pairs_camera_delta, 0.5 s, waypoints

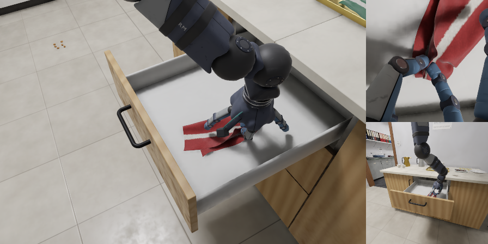R 152 13 696, 3 43 90, 5 -90 43, 0, tips 0 -7 147, 90 0 145, 0 8 148, -98 0 142. Base. Camera 1204, -6 -64 -77

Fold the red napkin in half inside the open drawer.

position x=+23 y=-20 z=+15 rotation rx=-1.5 ry=+0.2 rz=-0.1 thumb thumb_x=+0 thumb_y=+14 thumb_z=-8 index index_x=+0 index_y=+0 index_z=+0 middle middle_x=+0 middle_y=-22 middle_z=-14 ring ring_x=-1 ring_y=+0 ring_z=+0
